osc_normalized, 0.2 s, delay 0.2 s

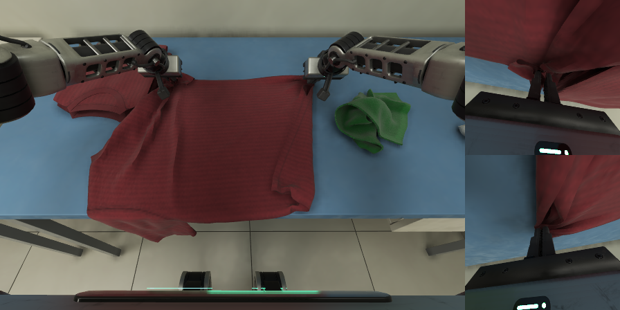R 702 -261 824, 59 0 -81, 0 100 0, 3. L 705 202 832, 62 0 -79, 1 100 0, 8. Base. Head 0 56. Camera 111 0 1260, 56 0 -83, 0 -100 0

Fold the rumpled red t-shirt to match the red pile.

[0.000, 0.000, 0.000, 0.000, 0.000, 0.000, 0.74, 0.000, 0.000, 0.000, 0.000, 0.000, 0.000, 0.74, 0.000, 0.000, 0.000, 0.000, 0.000]
